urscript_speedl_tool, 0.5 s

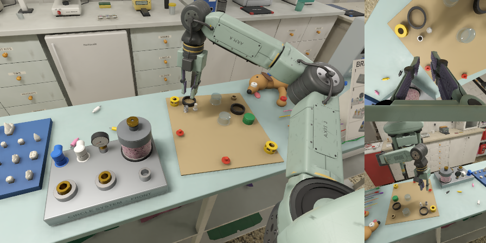R 47 415 596, 0 100 -1, 92 0 -39, 26. Base. Camera 558, 4 69 72, 100 -5 0

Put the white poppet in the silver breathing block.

speedl(in_tool([0.113, 0.026, 0.129, 0.00, 0.00, 0.00]), a=5)
rq_move(200)
set_base([0.000, 0.000, 0.000])
